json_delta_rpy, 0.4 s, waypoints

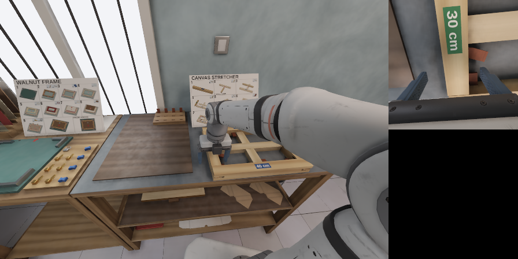R 379 154 34, -1 -1 -100, 28 -96 0, 98. Base. Camera 9 166 461, 79 15 -60, 18 -98 0

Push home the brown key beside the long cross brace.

{"arm": {"position": {"x": 7.2, "y": -0.4, "z": -8.5}, "rotation": {"roll": 0.6, "pitch": -0.4, "yaw": 0.0}}}
